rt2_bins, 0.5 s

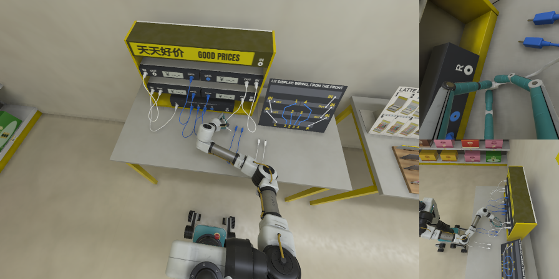R 794 2 18, 75 -30 -59, -55 22 -81, 13, tips 0 0 196, 16 9 200, -17 10 200. Base. Camera 148 5 960, 45 6 -89, 14 -99 0

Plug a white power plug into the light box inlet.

0 128 128 128 128 128 173 236 128 128 128 128 128 128 128 128 128 128 128 128
